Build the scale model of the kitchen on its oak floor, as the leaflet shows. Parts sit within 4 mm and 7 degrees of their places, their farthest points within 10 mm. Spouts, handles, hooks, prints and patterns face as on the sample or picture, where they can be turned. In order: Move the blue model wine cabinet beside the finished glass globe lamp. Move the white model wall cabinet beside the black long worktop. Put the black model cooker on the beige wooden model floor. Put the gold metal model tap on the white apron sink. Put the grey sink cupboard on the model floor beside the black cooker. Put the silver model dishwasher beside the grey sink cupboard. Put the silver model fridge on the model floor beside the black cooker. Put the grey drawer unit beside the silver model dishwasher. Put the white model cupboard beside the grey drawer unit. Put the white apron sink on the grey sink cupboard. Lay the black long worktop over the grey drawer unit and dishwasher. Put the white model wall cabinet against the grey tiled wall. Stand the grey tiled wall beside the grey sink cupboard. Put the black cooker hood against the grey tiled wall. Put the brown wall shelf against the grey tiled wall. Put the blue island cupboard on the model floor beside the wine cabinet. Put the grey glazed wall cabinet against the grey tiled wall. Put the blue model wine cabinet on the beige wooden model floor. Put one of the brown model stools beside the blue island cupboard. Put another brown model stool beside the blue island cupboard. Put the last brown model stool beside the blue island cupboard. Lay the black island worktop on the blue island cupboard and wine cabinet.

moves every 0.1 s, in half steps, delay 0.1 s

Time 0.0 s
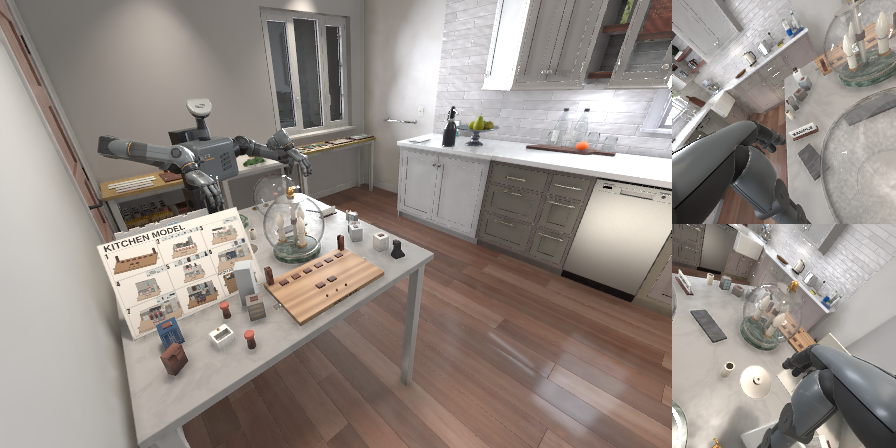C527 R357610535500600501586501448096t517487622i529606624m506607625r482607621e247554566 L439615640499600501414499551096t517513622i529394623m506393625r482393621e406611732

hold
R500496500 L500496500
R500488500e500488500 L500488500e500488500
R500478500e500476500 L500478500e500476500
R500468500e500466500 L500468500e500466502
R498458502e500462500 L498458502e500462500
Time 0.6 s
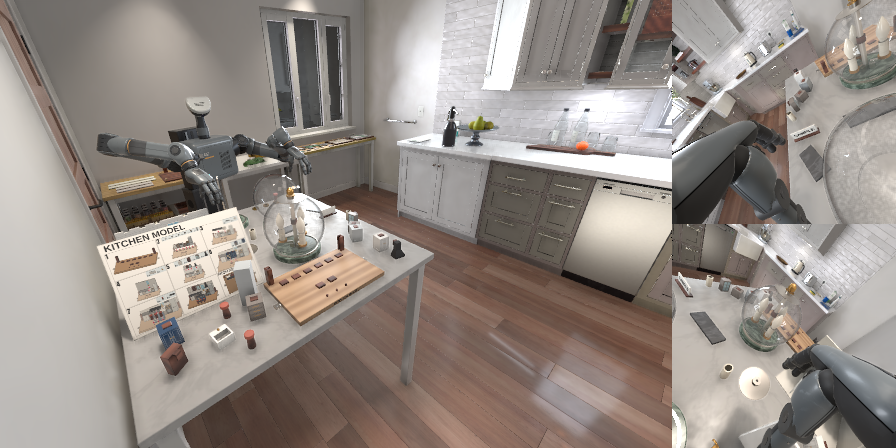C527 R357606535500600501586501448096t517487622i529606624m506607625r482607621e247551566 L439612640499600501414499551096t517513622i529394623m506393625r482393621e406608732

R498448500e498458500 L498450500e502456496
R500448500e500456500 L500448500e502454496
R500456500e500456500 L500454500e500456500
R500458500e500458500 L500456500e500456500
R500456502e500458500 L500458500e500458500
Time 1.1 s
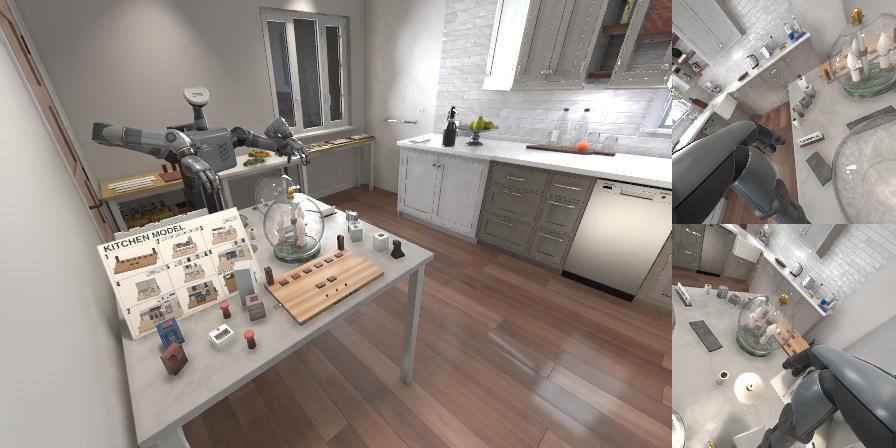C527 R356593535500600501586501448096t517487622i529606624m506607625r482607621e247540566 L439599640499600501414499551096t517513622i529394623m506393625r482393621e406596731

R500456502e500458500 L500458500e500458500
R500458500e500458500 L500458500e500458500
R500462500e500458500 L500460500e500460502
R500462500e500460500 L500460500e500460502
R500458500e500460500 L500460500e500460500
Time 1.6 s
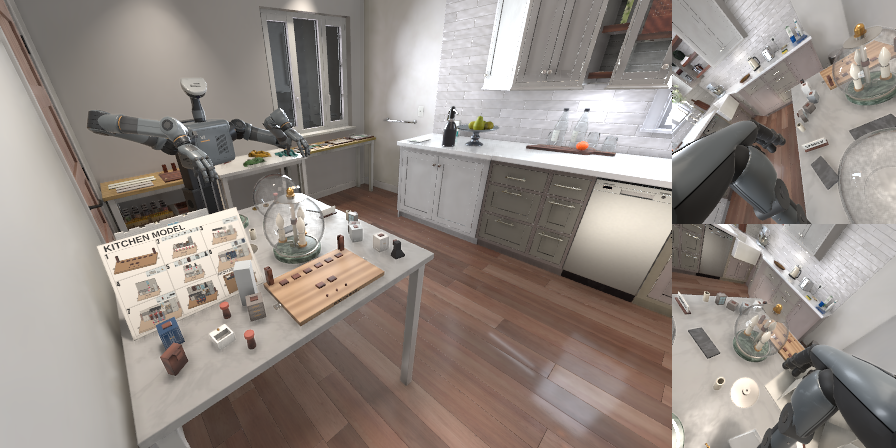C527 R357582535500600501586501448096t517487622i529606624m506607625r482607621e247528566 L439587640499600501414499551096t517513622i529394623m506393625r482393621e406585731

R500458500e500460500 L500460500e500460500
R500460500e500460500 L500460502e500460500
R500464500e500460500 L500462502e500462502
R500464500e500462500 L498462500e500462500
R500462500e500462500 L498462500e500462500
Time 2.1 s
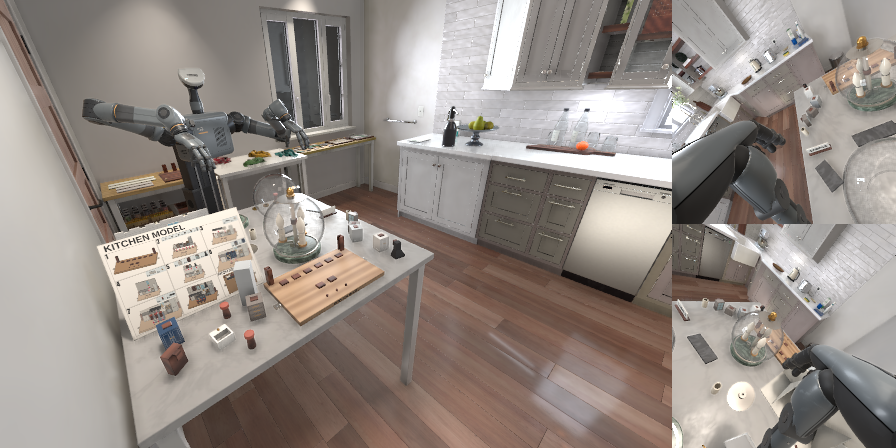C527 R357571535500600501586501448096t517487622i529606624m506607625r482607621e247517566 L439576640499600501414499551096t517513622i529394623m506393625r482393621e406574732

R500462500e500462500 L500462500e500462500
R498464500e500462500 L500464500e500464500
R498470500e500462500 L500470500e498466502
R500480502e500468498 L500480500e496474504
hold
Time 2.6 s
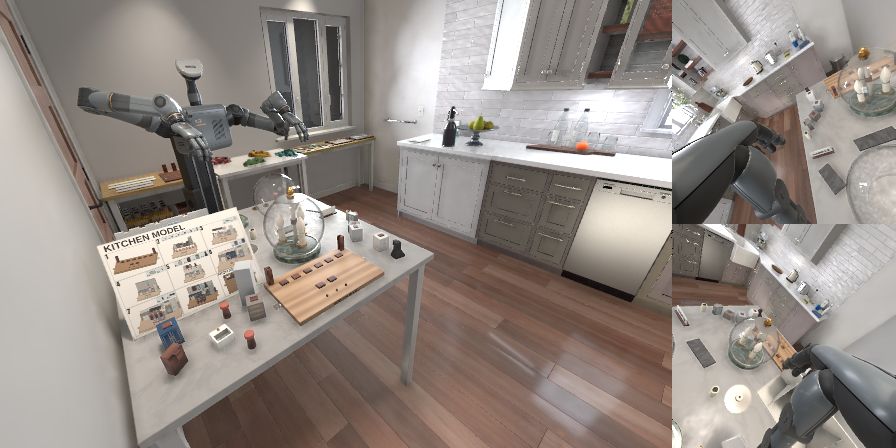C527 R356562535500600501586501448096t517487622i529606624m506607625r482607621e247507566 L439567640499600501414499551096t517513622i529394623m506393625r482393621e406563732

hold
R500500498
hold
hold
hold
B505500495
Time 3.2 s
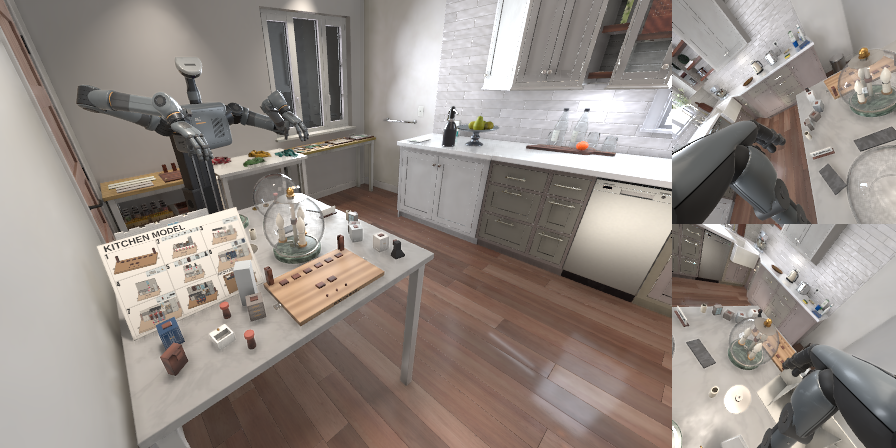C527 R357561535500600501586501448096t517487622i529606623m506607625r482607621e247505566 L439566640499600501414499551096t517513622i529394623m506393625r482393621e406562732

B516500485
B528499472
R507506492 B539499460
L509506485 B548498453
B555497447
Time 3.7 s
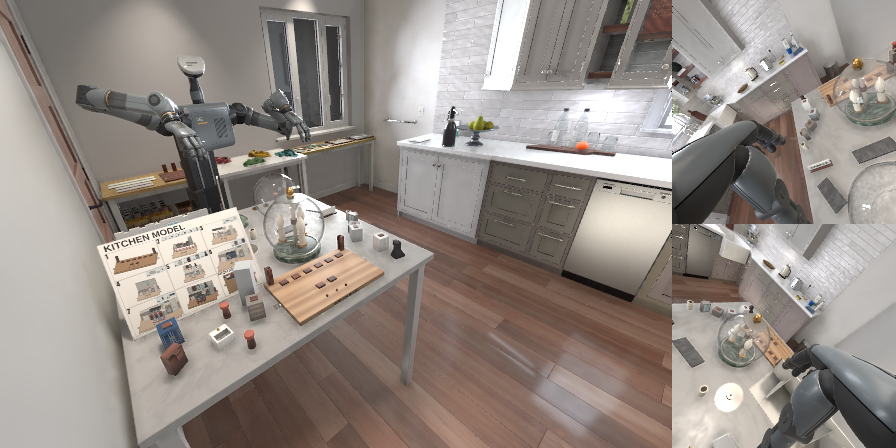C527 R354560526500600500582500442096t517487622i529606624m506607625r482607621e248504564 L444566625500600500418500557096t517513622i529394623m506393625r482393621e418562718

R500502494 B558497443
B560497443
B559497445
B555497447
B549497453
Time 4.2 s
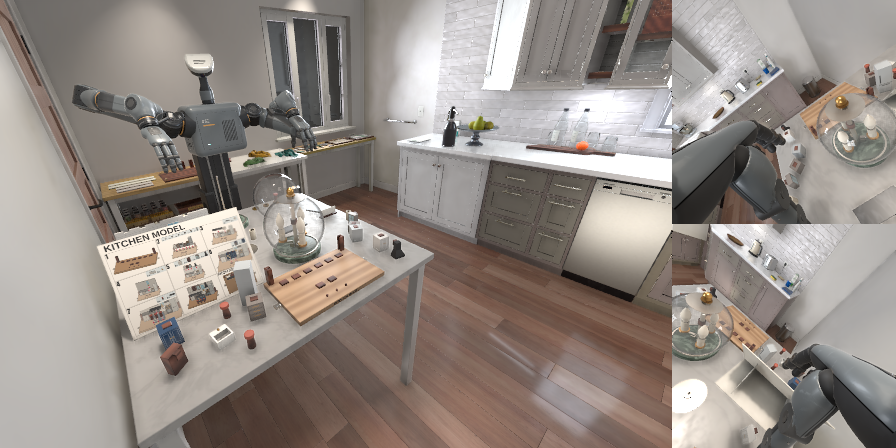C527 R346561496500600501567501426096t517487622i529606623m506607625r482607621e250504557 L455566573500600501432499573096t517513622i529394623m506393625r482393621e449562670

B541498462
B531499472
R497494508 B519499483
R501494510 L499494514 B508499493
hold
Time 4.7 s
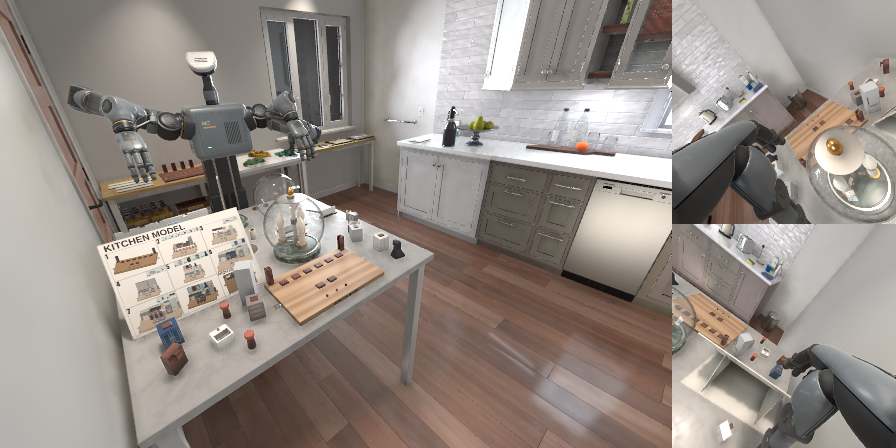C527 R337562478500600501557501418096t517487622i529606623m506607625r482607621e250504553 L456567539500600501443499582096t517513622i529394623m506393625r482393621e463562638

hold
hold
R500502498 L500502496
hold
hold
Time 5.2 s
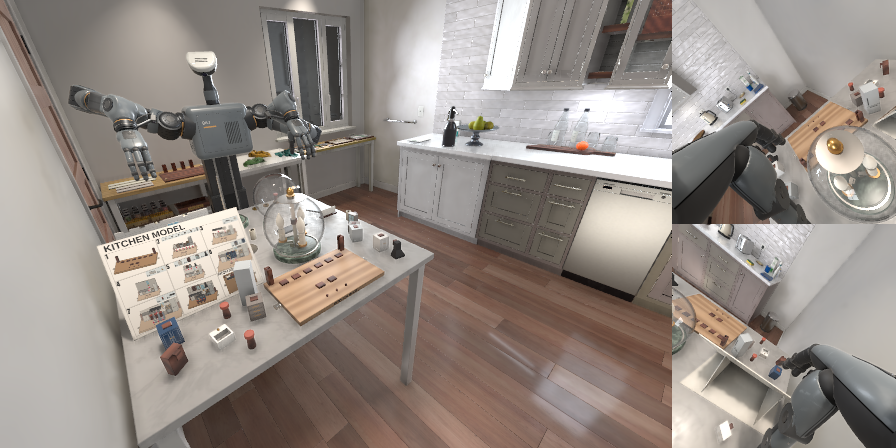C527 R338561479500600501557500418096t517487622i529606623m506607625r482607621e250505552 L456566541500600501443499582096t517513622i529394623m506393625r482393621e464562638

hold
hold
hold
B500500500
hold
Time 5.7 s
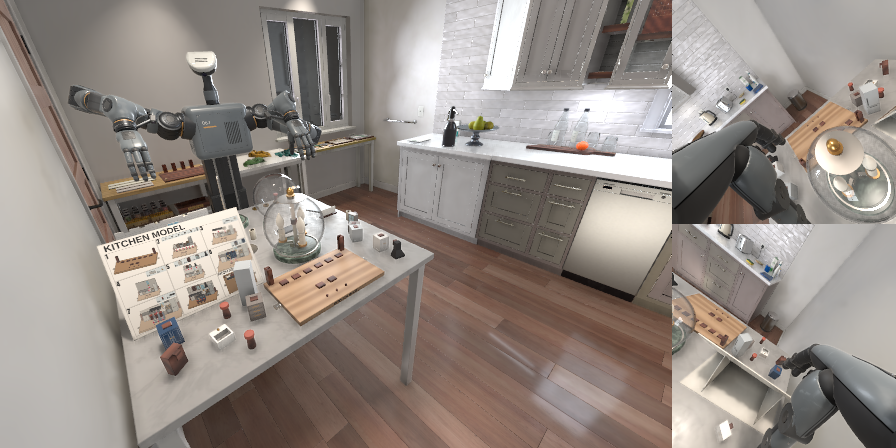C527 R337561479500600501557501418096t517487622i529606623m506607625r482607621e250505552 L456566541500600501443499582096t517513622i529394623m506393625r482393621e464562638

hold
hold
hold
hold
Lr500501500
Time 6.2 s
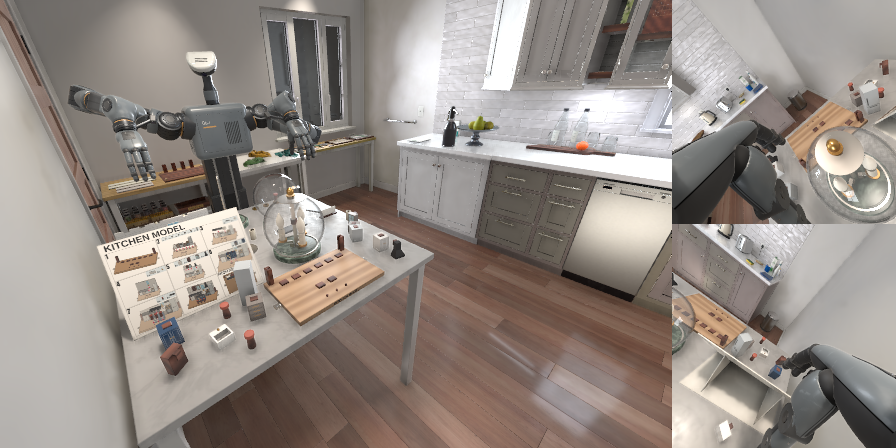C527 R337561479500600501557501418096t517487622i529606623m506607625r482607621e250505552 L456566541500600501443499582096t517513622i529394623m506393625r482393621e464562638

Lr502518501
Lr504547491
Lr505562462
Lr503544447
hold
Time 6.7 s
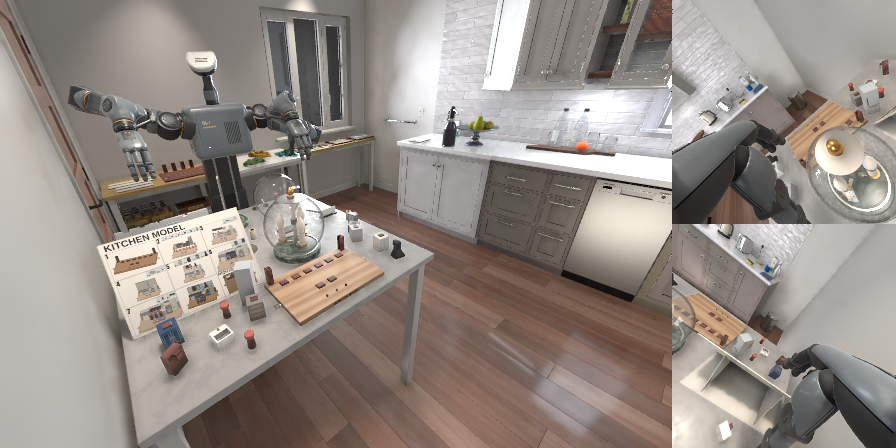C527 R338561479500600501557501418096t517487622i529606623m506607625r482607621e250505552 L456566540500600501443499582096t517513622i529394623m506393625r487453597e464562638

hold
Lr500500495
L500502500t500498501i500502501m500502500r500500498
L498510506500506500500t500493502i499507501m500508500
L495520514500514500500t500489502i499511501m500512500
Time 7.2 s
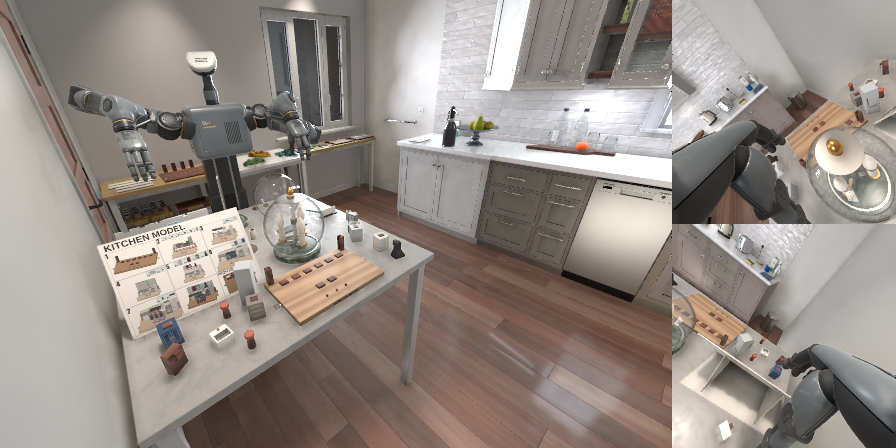C527 R338561479500600501557501418096t517487622i529606623m506607625r482607621e250505552 L456567541500600501443499582096t517512622i529395624m506394625r487460567e464562638

L491530521500522500500t500489501i499512500m500512500
L489538523500528500500t500488500i499511500m500512500
L488546525498532500500t500490500i499512500m500512500
L488550525498534500500t500489500i499512500m500512500
L488552527500536500500t500489500i499512500m500512500
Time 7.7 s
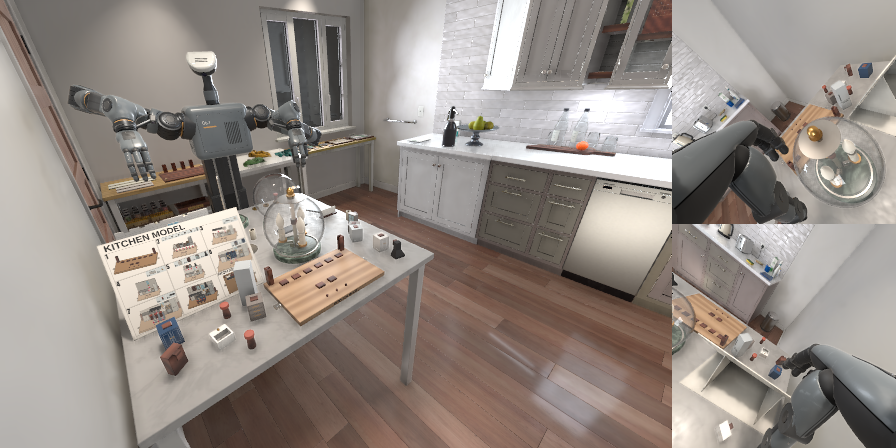C527 R338561479500600501557501418096t517487622i529606623m506607625r482607621e250505552 L453577546500600500465500594063t517494624i527415625m506414625r487460567e463567648

L488552527500536500500t500490500i499512500m500512500
L486552527500534500500t500491500i500505500m500510500
L488552527500534500500t500491500i499505500m500505500
L488552525500534502500t500499499
L486552525500534502500t501489497i499510498m500507498r500500498
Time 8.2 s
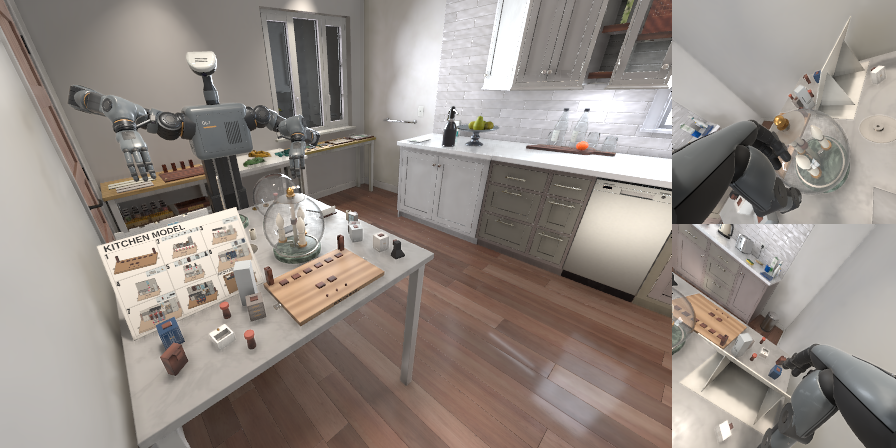C527 R338561479500600501557501418096t517487622i529606623m506607625r482607621e250505552 L449591554500600500499500600035t517480624i526428625m506429625r487460567e460570662

L486554527498536500500t500497500i500501500m500501500r500500499
L488556527498536500500t500492499i500504499m500504499r500500499
L488556527500534500500t499502501i500496501m500497501r500500501
L488556527500534500500
L488558525500534500500m500498501
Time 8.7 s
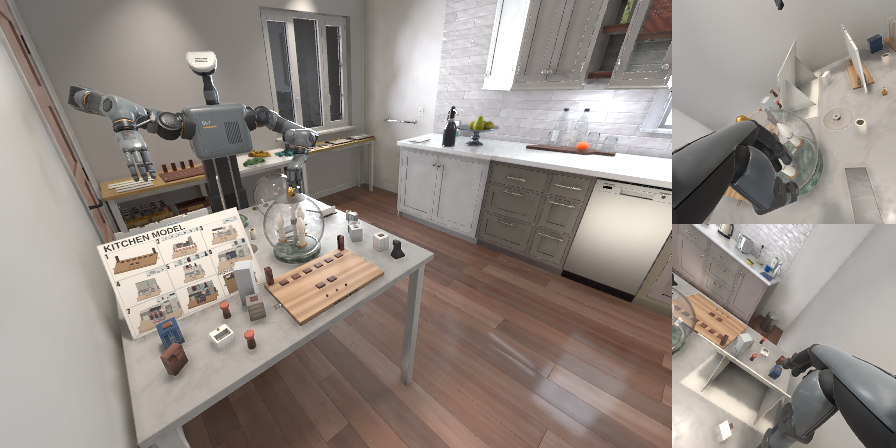C527 R338561479500600501557501418096t517487622i529606623m506607625r482607621e250505552 L445607561499600499532501595026t517474623i525432624m506431624r487460566e457572671

L488560525500536500500i500499500
L488562527500536500500
L488562527500534498500
L488568527500534498500
L486574527498534500500
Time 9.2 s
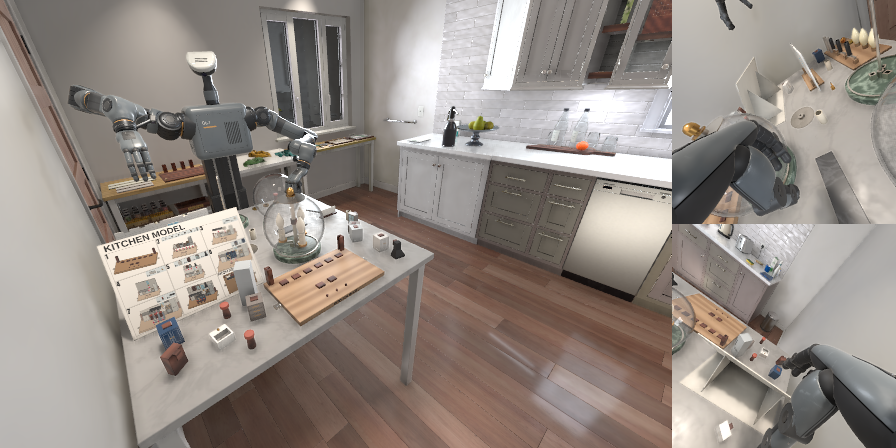C527 R338561479500600501557501418096t517487622i529606623m506607625r482607621e250505552 L442624568499600499561501579030t517476623i526430625m506430625r487460567e455573675

L488582525498532500500
L491584521500528500500
L495570514500520500500
L497552508500512500500
L498532502
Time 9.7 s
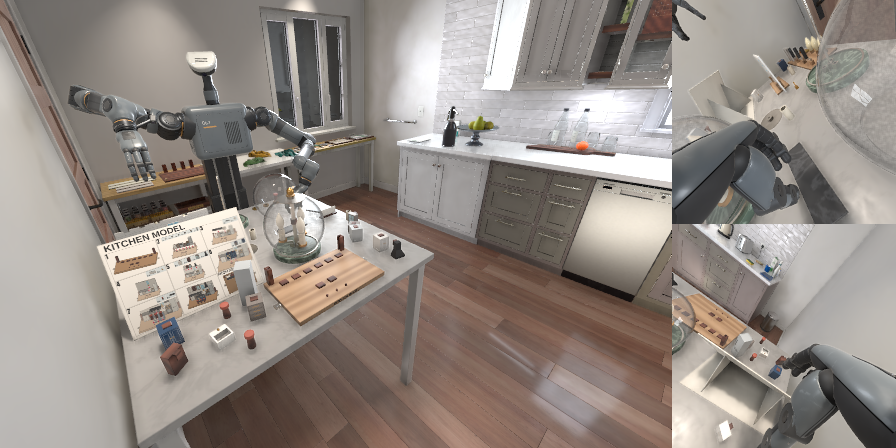C527 R338561479500600501557501418096t517487622i529606623m506607625r482607621e250505552 L439644574498600498579503561030t517476623i526430625m506430625r487460567e452579673

L498518500
L500508500500500498500
L500504500
hold
hold
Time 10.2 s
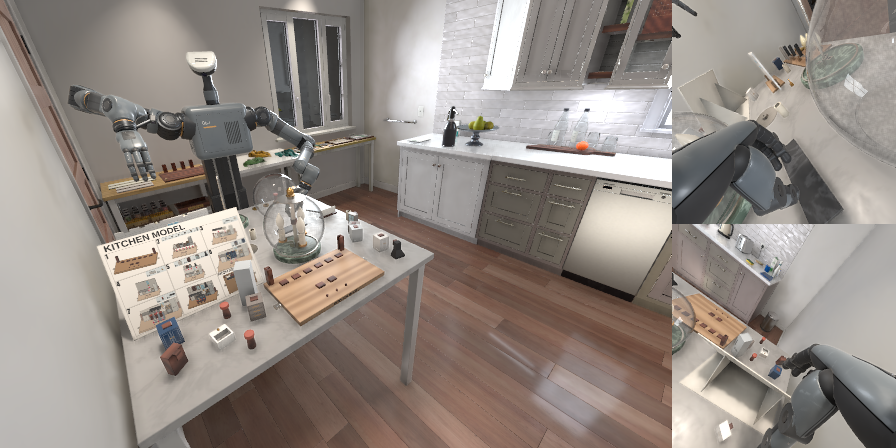C527 R337561479500600501557501418096t517487622i529606623m506607625r482607621e250505552 L439648574499600499580502560030t517476623i526430625m506430625r487460567e451580672

hold
L498510500
L498522500
L498532500
L498538500500502500500
L498540500
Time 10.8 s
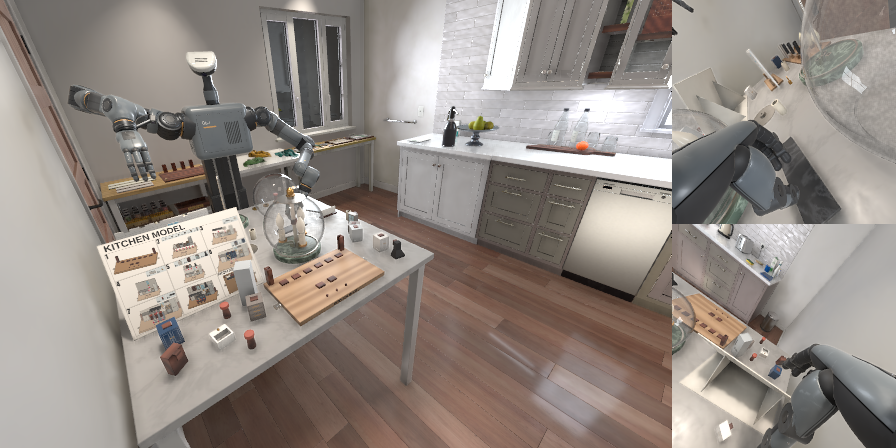C527 R338561479500600501557501418096t517487622i529606623m506607625r482607621e250505552 L438652574499600499580502560030t517476623i526430625m506430625r487460567e450582671

L498540500
L498532500
L500522500
L500514502
L500516504
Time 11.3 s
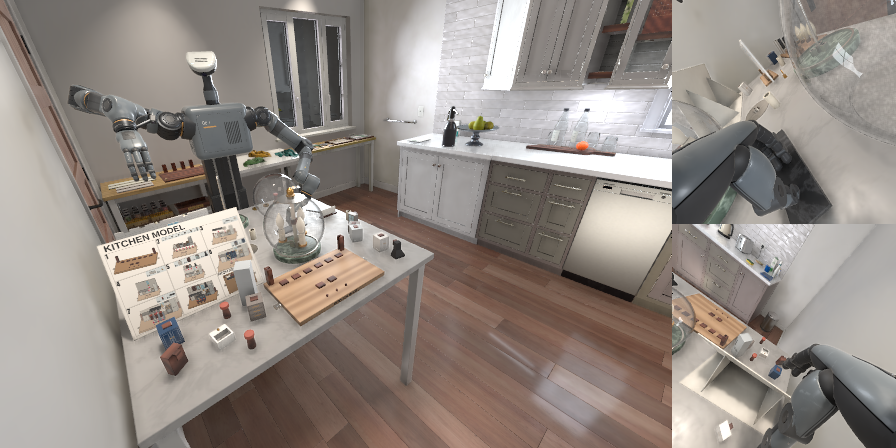C527 R337561479500600501557501418096t517487622i529606623m506607625r482607621e250505552 L438661573499600498580502559030t517476623i526430625m506430625r487460567e448585669

hold
L500516502
Lt500501501
L500516502500500504500
hold
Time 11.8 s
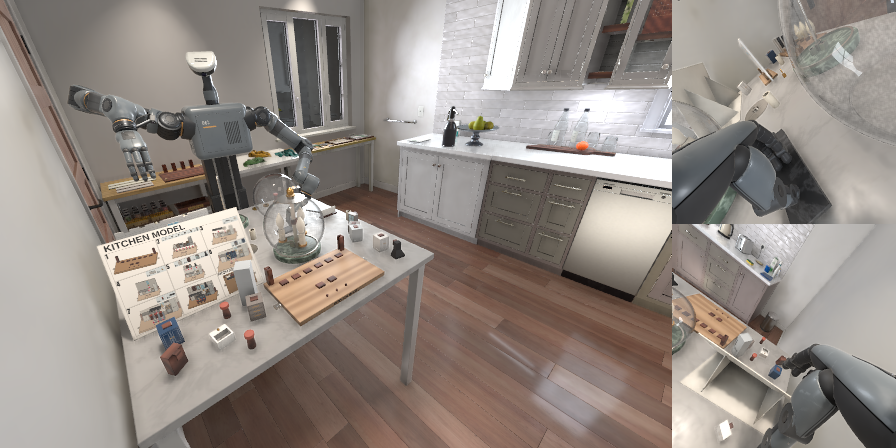C527 R337561479500600501557500418096t517487622i529606623m506607625r482607621e250505552 L438661573500600499580501559030t517476623i526430625m506430625r487460567e448585669

hold
L506516506500498502500
L515516509500496502500t499501501
L525516512498494502500
L537516516498492502500t498505501
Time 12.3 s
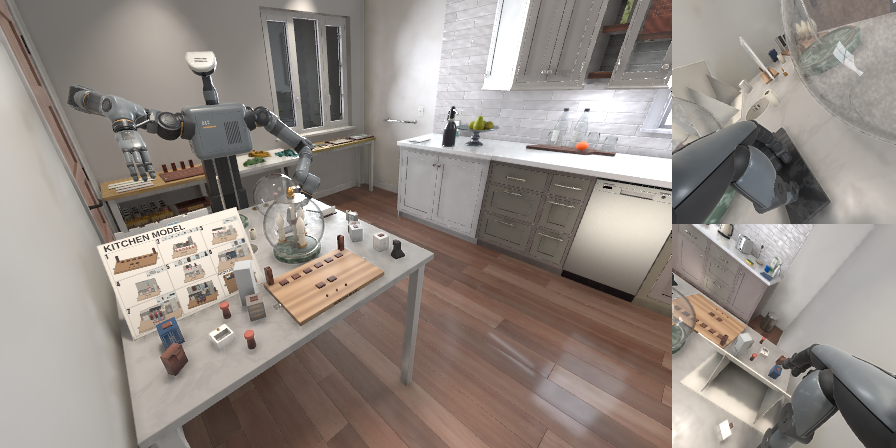C527 R337561479500600501557501418096t517487622i529606623m506607625r482607621e250505552 L439661574499600499579501561025t518472623i526430625m506430625r487460567e448585669

L549516519500490502500t498508501
L555516517500486502500t498510502
L559514510500486502500t498512502
L559514506500486502500t498513502
L560514502500484502500t498514502
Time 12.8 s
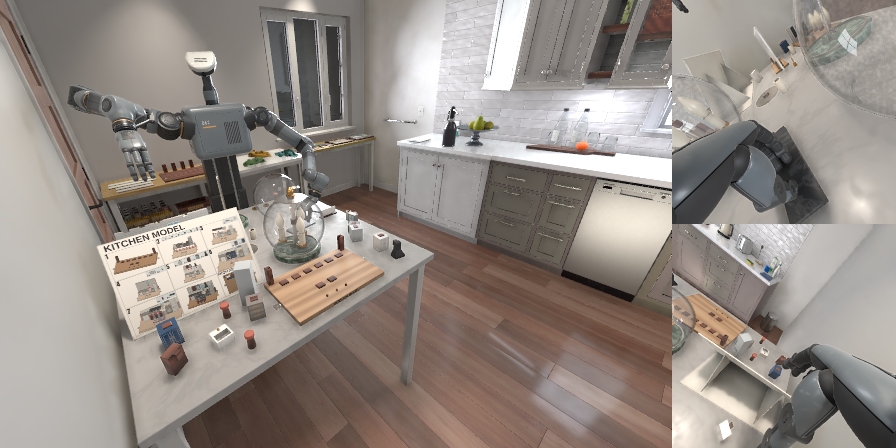C527 R337561479500600501557500418096t517487622i529606623m506607625r482607621e250505552 L452661576499600499572502569025t518471623i526430625m506430625r487460567e449583671

L558516498500484500500t498513501
L558516494500486500500t498512501
L556516491498486502500t497510501
L555516485498486502500
L553516483498486502500t497505500
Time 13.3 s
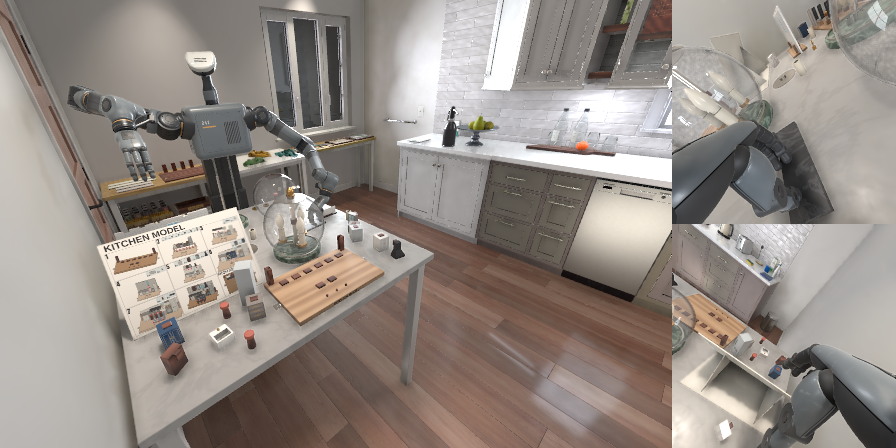C527 R337561479500600501557500418096t517487622i529606623m506607625r482607621e250505552 L466661574499600498561502579035t517481624i526430625m506430625r487460567e450583668

L551516481498486502500t498503500
L551516479498486502500t498501500
L551516475498486502500t498499500
L549516475498486500500t498498500
L543516475498488500500t498497500
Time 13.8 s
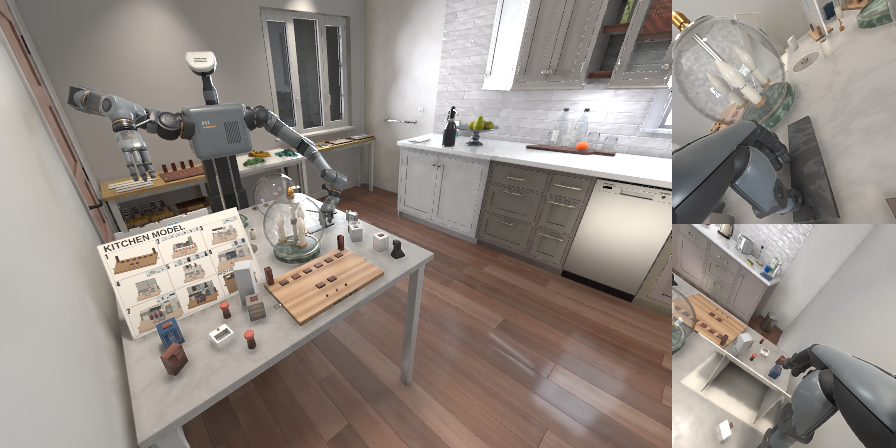C527 R337561479500600501557500418096t517487622i529606623m506607625r482607621e250505552 L480661567499600499550501587036t517482624i526430625m506430625r487460567e452583659

L537516476498490502500t498496500
L529516482498492502500t498496500
L521516487t498496500
L514516493498498502500t498497500
L506514498498498502500t498498500
